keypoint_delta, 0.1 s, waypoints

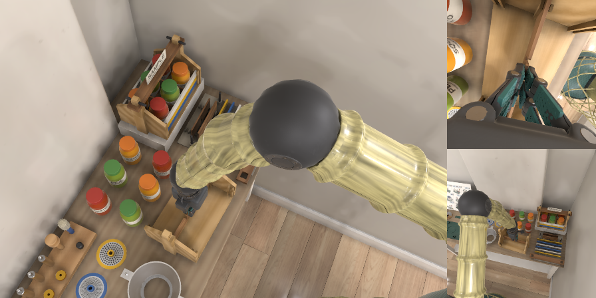R -46 1147 372, 1 100 0, 88 -1 -47, 4. Camera 2003, 3 90 43, 100 -4 0

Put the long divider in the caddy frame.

R501512500503500497495500501
